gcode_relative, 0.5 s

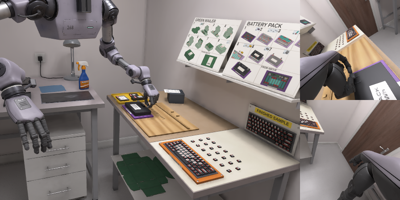R 418 -478 215, 0 0 -100, 100 0 0, 96, tips 15 -12 123, 26 105 124, 5 106 125, -16 106 122, -40 102 103. L 277 347 64, 3 -1 -100, -94 33 -3, 2, tips 15 -33 109, 22 -56 110, 5 -45 65, -12 -43 57, -28 -39 52. Base. Camera 1080 -854 593, -53 79 -32, 82 57 6

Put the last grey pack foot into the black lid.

T2 G91 G1 X-6.5 Y-0.7 Z-3.3 A0.2 B-0.1 C-1.3 S0.0
